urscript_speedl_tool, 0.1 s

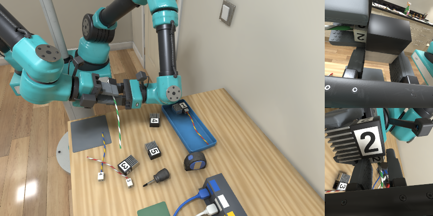R -135 421 475, 82 45 35, 47 -88 1, 25. L -154 459 517, -96 -13 -24, -23 -12 97, 39. Camera 652, 4 70 71, 100 -5 0

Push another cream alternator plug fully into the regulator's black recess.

speedl(in_tool([-0.001, -0.001, -0.010, 0.00, 0.00, 0.00]), a=5) # right
rq_move(169) # right
speedl(in_tool([-0.004, -0.001, -0.001, 0.00, -0.06, 0.02]), a=5) # left
rq_move(174) # left
